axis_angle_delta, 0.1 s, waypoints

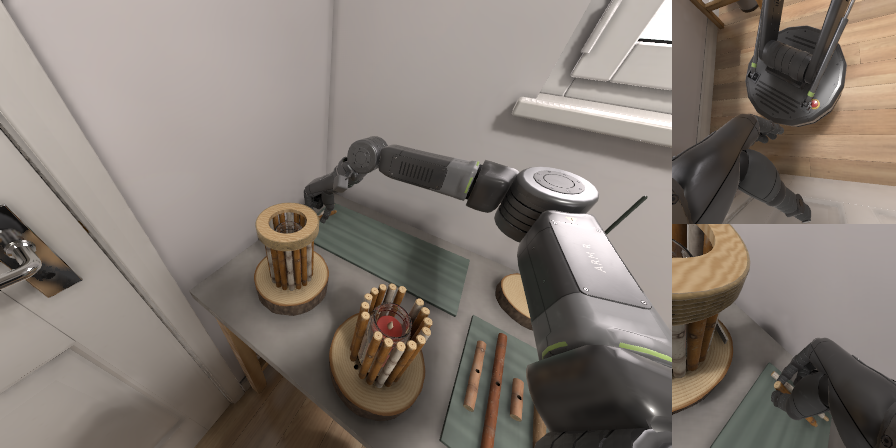R 620 -220 868, -2 2 -100, 74 67 0, 2, tips 15 34 124, 16 58 125, 6 44 72, -10 40 64, -21 39 58. L 220 262 639, 16 45 -88, 38 79 48, 96, tips 15 12 123, 21 -106 124, 4 -106 125, -13 -107 122, -28 -104 102. Base. Head -24 32. Camera 158 -37 1272, 68 -35 -65, -40 -91 7

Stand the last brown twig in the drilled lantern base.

right position: 0.4 -1.3 1.6; rotation: -0.70 -0.66 0.28 7.6; gripper: 0.0; thumb: 0.0 0.3 -0.1; index: 0.1 -0.3 0.0; middle: 0.0 0.0 0.0; ring: 0.0 0.0 0.0; little: 0.0 0.0 0.0
left position: 0.0 0.0 0.0; rotation: 0.23 -0.97 0.13 0.3
base: 0.0 0.0 0.0
head: 0.2 0.1
